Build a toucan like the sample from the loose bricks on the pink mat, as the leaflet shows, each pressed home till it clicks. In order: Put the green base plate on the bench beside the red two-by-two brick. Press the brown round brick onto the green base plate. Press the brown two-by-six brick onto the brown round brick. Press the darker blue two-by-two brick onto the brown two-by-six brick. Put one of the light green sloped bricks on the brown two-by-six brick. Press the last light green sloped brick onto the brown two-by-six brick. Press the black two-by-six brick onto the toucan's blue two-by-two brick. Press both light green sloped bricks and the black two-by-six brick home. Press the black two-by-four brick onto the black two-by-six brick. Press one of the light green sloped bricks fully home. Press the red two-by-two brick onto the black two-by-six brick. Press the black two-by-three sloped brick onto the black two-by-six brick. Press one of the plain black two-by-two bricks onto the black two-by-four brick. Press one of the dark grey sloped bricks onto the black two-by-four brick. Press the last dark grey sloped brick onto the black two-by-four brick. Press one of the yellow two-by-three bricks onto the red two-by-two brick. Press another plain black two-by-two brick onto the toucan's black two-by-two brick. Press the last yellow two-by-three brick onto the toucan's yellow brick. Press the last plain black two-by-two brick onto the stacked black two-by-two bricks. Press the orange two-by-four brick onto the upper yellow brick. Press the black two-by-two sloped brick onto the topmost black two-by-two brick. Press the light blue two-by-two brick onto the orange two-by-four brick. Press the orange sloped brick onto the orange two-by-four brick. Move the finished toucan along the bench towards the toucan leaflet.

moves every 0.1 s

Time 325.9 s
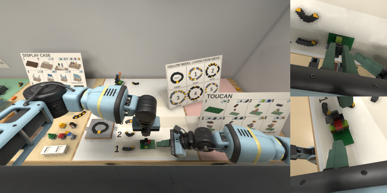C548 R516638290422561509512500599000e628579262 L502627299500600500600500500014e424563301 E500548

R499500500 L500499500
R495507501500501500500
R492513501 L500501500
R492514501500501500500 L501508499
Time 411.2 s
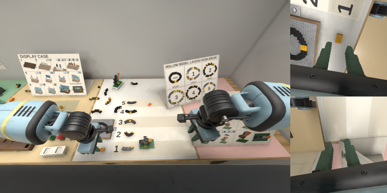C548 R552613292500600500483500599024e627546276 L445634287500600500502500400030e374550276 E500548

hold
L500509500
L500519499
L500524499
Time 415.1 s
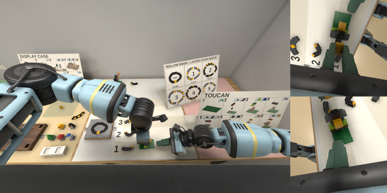C548 R517639292421561505507500600000e627574267 L501624294500600499505499400014e427549304 E500548

L530502503
L515501502
L504501501
hold
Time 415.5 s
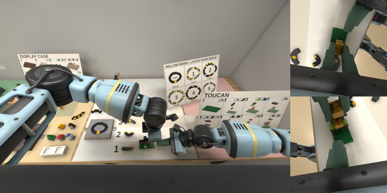C548 R516639291421561506507500600000e627574267 L509625295500600500505500400014e434551304 E500548

hold
R494506500
R488513500 L500501500
R487515500 L499508499
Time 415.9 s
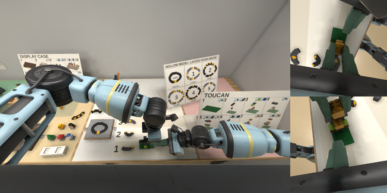C548 R514642291421561505507500600000e624577268 L509625295500600500505500400014e434551304 E500548

R491513501 L498514497500499500500
R495511501 L498517498
R498509500 L499515499
R500507500 L500510500
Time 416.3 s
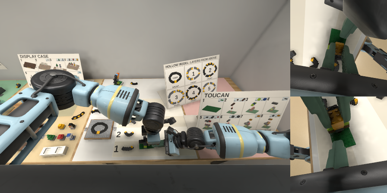C548 R511646292421561506507500600000e622581270 L508632294500600500505500400014e434555304 E500548

hold
hold
hold
L498500501
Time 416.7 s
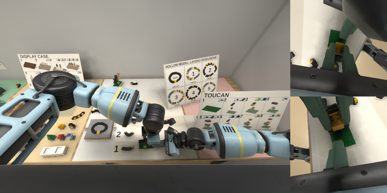C548 R511646292421561506507500600000e621581270 L508632294500600500505500400014e434556304 E500548

L496501502
L496501503
hold
hold
L499500501
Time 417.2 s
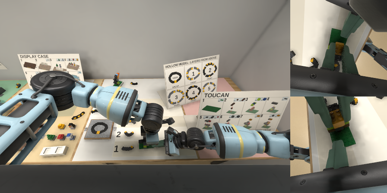C548 R511646292421561506507500600000e621581270 L507632294500600499505499400014e433556304 E500548

L499500500
L500501500
L500501499
hold
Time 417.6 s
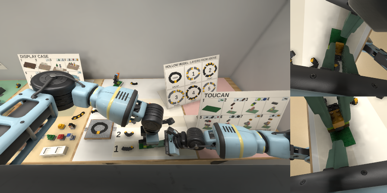C548 R511646292421561506507500600000e621581270 L507632294500600500506500400014e433556304 E500548

L500500499
L500500499
L500501499
L500501500
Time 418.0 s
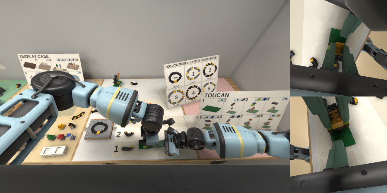C548 R511646292421561506507500600000e621581270 L507632294500600500505500400014e433556304 E500548

hold
L499500501
L499501502
hold
hold
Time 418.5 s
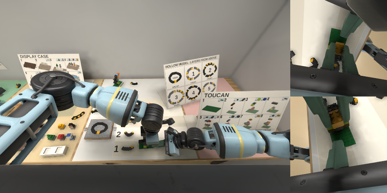C548 R511646292421561506507500600000e621581270 L507632294500600500505500400014e433556304 E500548

hold
L500500501
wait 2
L500501501
L500501502
L499502502
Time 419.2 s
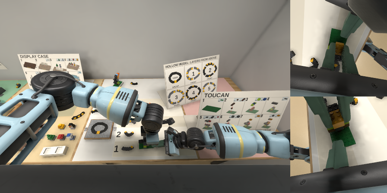C548 R511646292421561506507500600000e621581270 L507632294500600500505500400014e433556304 E500548

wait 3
L499501500
hold
L499502500
L499502499
hold
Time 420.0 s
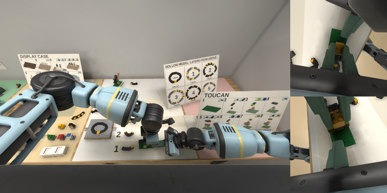C548 R511646292421561506507500600000e621581270 L507632294500600500505500400014e433556304 E500548

L499502499
hold
hold
L499501500
hold
L499502501
hold
hold
L499501501
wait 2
R501506500 L499502500
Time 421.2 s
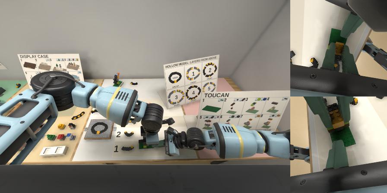C548 R511646292421561506507500600000e621581270 L507632294500600500505500400014e433556304 E500548

R501507500 L499503500499500500500
L498504500498500500500
L498505500497500500500
hold
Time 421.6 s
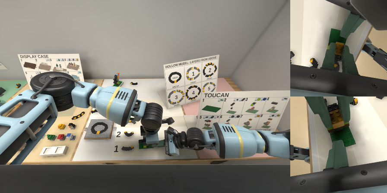C548 R511646292420560506507500600000e621581270 L507633294501600498505498400014e433556304 E500548

hold
R501509500 L497506500500500501500
R501510500 L496507500500500502500
L495508500499500502500
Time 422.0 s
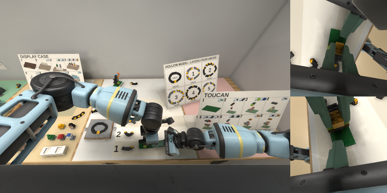C548 R511646292420560506507500600000e621581270 L507633294500600498505498400014e433557304 E500548

hold
L495508500499500502500
hold
hold
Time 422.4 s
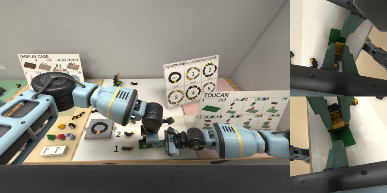C548 R511646292420559506507499600000e621581270 L507633294500600497505497400014e433557304 E500548

R501511500
R501512500 L494508500499500502500
L494508500499500503500
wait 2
L497504500501500500500
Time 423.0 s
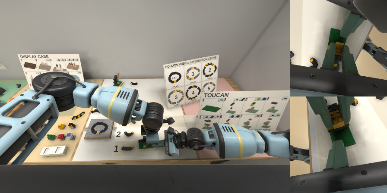C548 R511646292420559506507499600000e621581270 L507633294499600497505497400014e433557304 E500548

L500501500503500499510
R501509500 L500500500
R501507500 L500499500
L501494501
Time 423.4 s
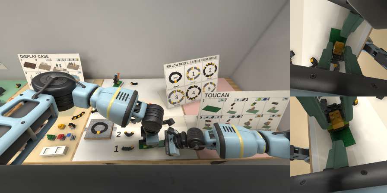C548 R511646292420560506507500600000e622581269 L507633294499600500505500400024e434556304 E500548

R500506500 L500488501
R501502500 L494481502
R503498499e502496500 L485476504500500500506
R512489499e510486497 L472476508500501500500
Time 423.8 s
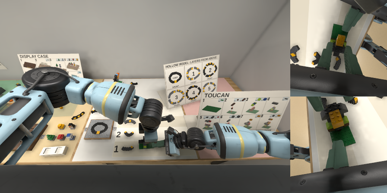C548 R512645292421561506507500600000e622580269 L504625295500600500505500400030e430551304 E500548

R521480499e518477492 L461480509500502500500
R523469498500501499500e522472488 L454485510500502500500
R520459499 L452489511
R514454502500501500500 L451492512499502500500
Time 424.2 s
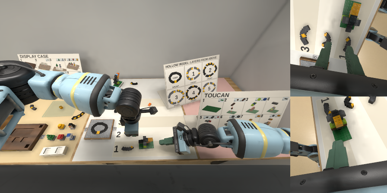C548 R521632291422562507508499600000e631569265 L486617299500600501503501400030e410545300 E500548

R510452506499502500500 L451494512e454491480
R514455512499502500500 L451495512500502500500e456490477
R519461517500502500500 L452494512500502501500
R519472516 L452494512500502501500
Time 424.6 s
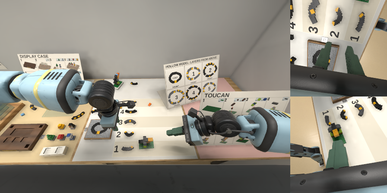C548 R527613296422562509512500599000e637558259 L464614305500600500499500400030e390542290 E500548

R515482513500501501500 L451494512500502500500
R508492508 L451495512499502500500
L454495511
L464496509500501501500e480496478
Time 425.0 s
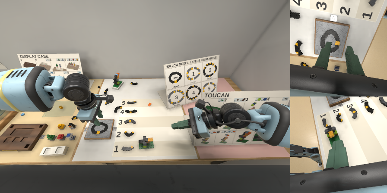C548 R531608300422561510512500599000e638556256 L444612310500600500497500400030e375541277 E500548

L475497506
L487498503
hold
L500500501500500500500
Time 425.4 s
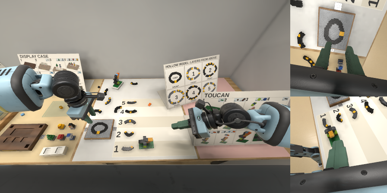C548 R531608300422561510512500599000e638556256 L437611311500600500496500400030e371540273 E500548

hold
hold
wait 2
B500502500
R500500500 B499506499
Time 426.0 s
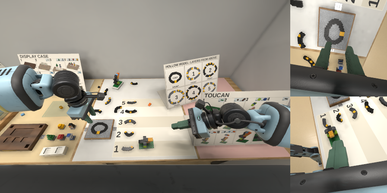C548 R531608299422561510512500599000e638556256 L437611312500600500496500400030e371540273 E500548

B497513498
B495520498
B494526497
B494531496
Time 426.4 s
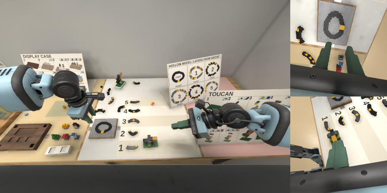C548 R531608299422561510512500599000e638556256 L437611312500600500496500400030e371540273 E500548

B493533496
B493533496
B493533496
B494531497
